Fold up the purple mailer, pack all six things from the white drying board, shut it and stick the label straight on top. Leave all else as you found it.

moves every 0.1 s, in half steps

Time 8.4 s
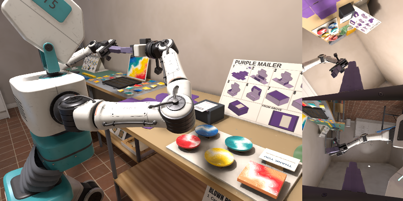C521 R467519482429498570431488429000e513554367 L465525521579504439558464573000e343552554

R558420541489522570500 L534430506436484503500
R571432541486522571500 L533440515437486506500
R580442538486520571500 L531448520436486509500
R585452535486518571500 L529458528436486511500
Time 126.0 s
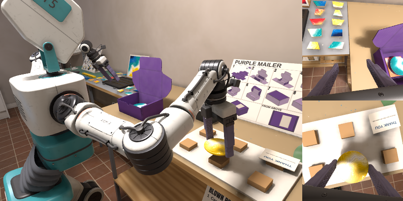C521 R550597392513599505531501405093e495555334 L435578561547586522567482428084e330535546

R460450582498498499500e525446535
R450474598500496500500e525446541
R446488607502496501500e525448548
R444494610e526446556
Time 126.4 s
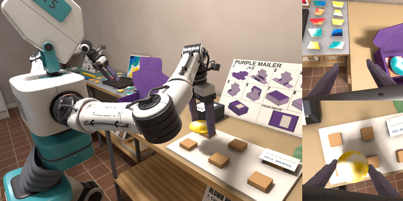C521 R539589412514599504533499406093e500543344 L435578561547586522567482428084e330535546

R444494612502496501500e525444567
R446494613e523446574
R446494611501496503500e520450582
R444494610e516454589
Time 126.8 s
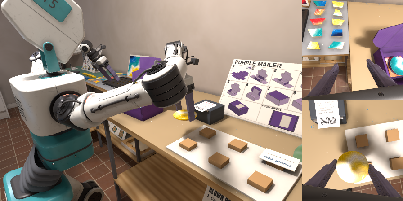C521 R528588436513599504535499406093e506530360 L435578561547586522567482428084e330535546

R444494612502496501500e510458593
R446494613e505462598
R444494612504496501500e497466602
R444494612504496501500e491472602
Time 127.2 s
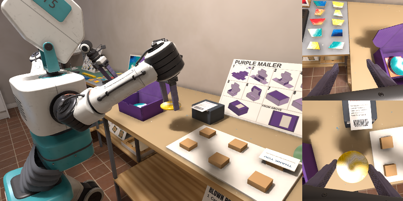C521 R515587461513599504537499407093e507521383 L435578561547586522567482428084e330535546

R441494609502496501500e486478605
R435496605e478482604
R430496602e471488600
R425496598e463492597
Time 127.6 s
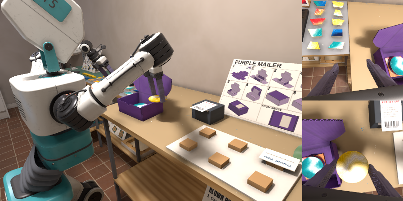C521 R503586481513599504539499408093e502517407 L435578561547586522567482428084e330535546

R422496595e457494596
R420498594e450498593
R421506591e447508590
R426520584e446516584
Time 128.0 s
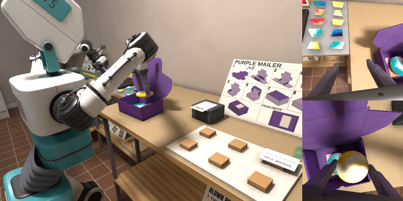C521 R484586505513599504539499408093e491517429 L435578561547586522567482428084e330535546

R447544563e464524562
R475576532e492532533
R495586509
R502572501
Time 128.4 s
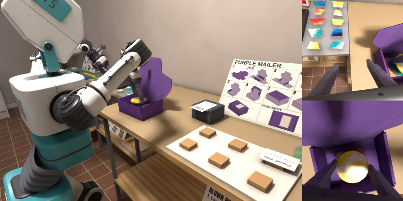C521 R476600514513599505539500408093e487524438 L435578561547586522567482428084e330535546

R503544499
R501518498
hold
hold
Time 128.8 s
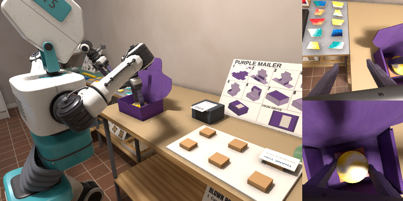C521 R476606514513599505539500408093e488526439 L435578561547586522567482428084e330535546

hold
R500500500500500500529
hold
hold
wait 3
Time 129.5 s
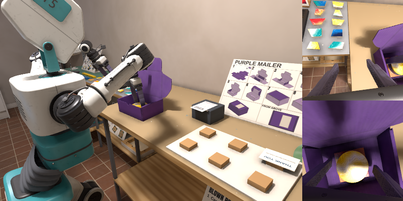C521 R476606514513599505539500408122e488526439 L435578561547586522567482428084e330535546

R500476500
R500434500
R512412487e495460477
R529420467e509458459
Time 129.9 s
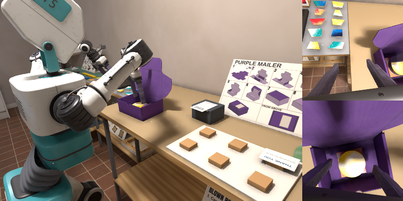C521 R477594513513599506539500408122e487521436 L435578561547586522567482428084e330535546

R550446442e532470439
R567476420e551484418
R579494409e555494406
R582498406e550500402
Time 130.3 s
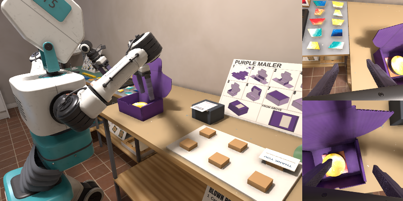C521 R491587497512599506539501408122e497517419 L435578561547586522567482428084e330535546

R580498406499498497500e543504402
R579500408499496497500e537510403
R583502409501496498500e531516403
R583502409501494496500e524520403
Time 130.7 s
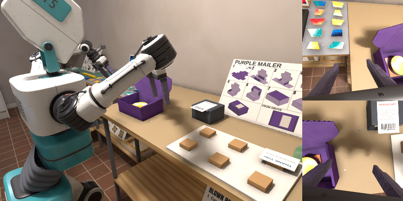C521 R509586476514599507541501409122e505519396 L435578561547586522567482428084e330535546

R583502411501492496500e517524405
R584500411501492496500e510528407
R584502411502492494500e505534411
R583502411502490494500e499536416
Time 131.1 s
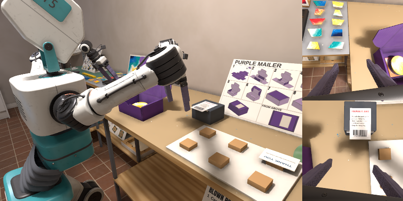C521 R528587456516598511547502412122e508526374 L435578561547586522567482428084e330535546

R583502411502492494500e495536421
R584502411502492494500e493538429
R584502411502492494500e489538436
R584502411502492494500e488536446
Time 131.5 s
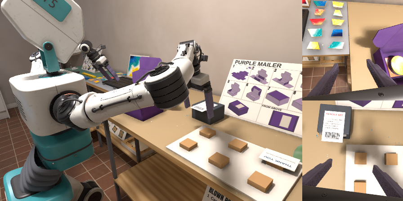C521 R544587438518597514553502415122e506534357 L435578561547586522567482428084e330535546

R583502411502492494500e487532454
R583502411502490494500e487528460
R584502411502490494500
R584502411502492494500
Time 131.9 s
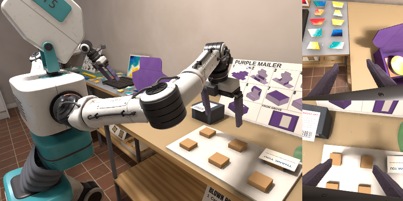C521 R565588416521596518560502420122e503541348 L435577561547586522567482428084e330535546

R583502411502492494500
R583502411502492494500
R584502411502492494500
R584504413500492492500e511490518
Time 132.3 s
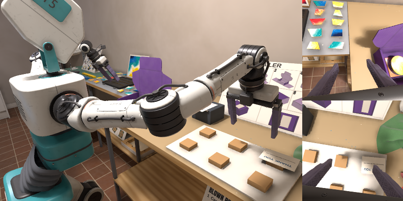C521 R583588395522595522565502424122e503544348 L435578561547586522567482428084e330535546

R573522427500492492500
R555548446502494494500
R535552469
R516526488
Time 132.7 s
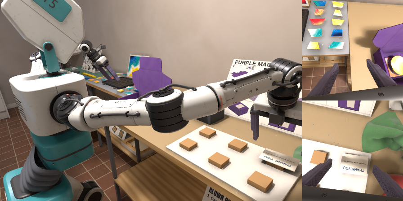C521 R595597382524594524569501427122e506545351 L435578561547586522567482428084e330535546

hold
hold
hold
R497532495500498500500
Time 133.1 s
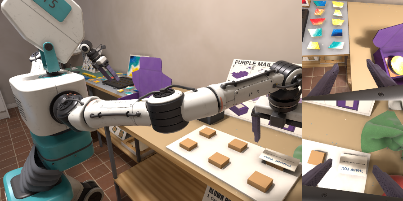C521 R595597382525594524568500427122e506545351 L435578561547586522567482428084e330535546

R494560492
R496560492500498500500
R499542497
R498522499
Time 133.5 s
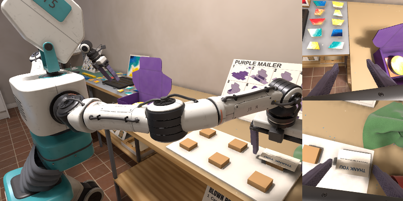C521 R595609381524594524570500428122e505549349 L435578561547586522567482428084e330535546

hold
R500500500
hold
R500500500500500500473
R500500500
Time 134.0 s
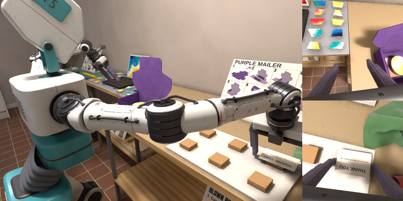C521 R594610381524594524570500428122e505550348 L435578561547586522567482428084e330535546

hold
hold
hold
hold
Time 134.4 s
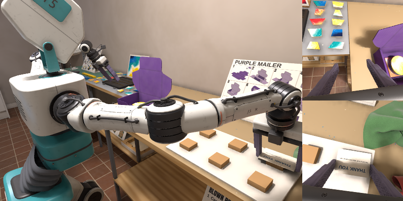C521 R594610381524594524570500428099e505550348 L435578561547586522567482428084e330535546

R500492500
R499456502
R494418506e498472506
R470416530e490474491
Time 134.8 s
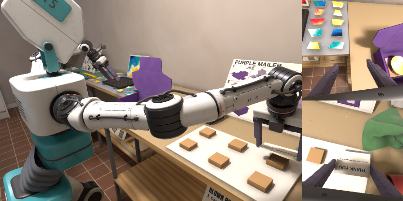C521 R593598382525594524570500428100e505547349 L435578561547586522567482428084e330535546

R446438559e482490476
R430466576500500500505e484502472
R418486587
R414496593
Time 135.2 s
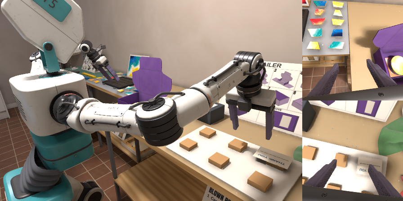C521 R577591400526594524569499428095e501547343 L435578561547586522567482428084e330535546

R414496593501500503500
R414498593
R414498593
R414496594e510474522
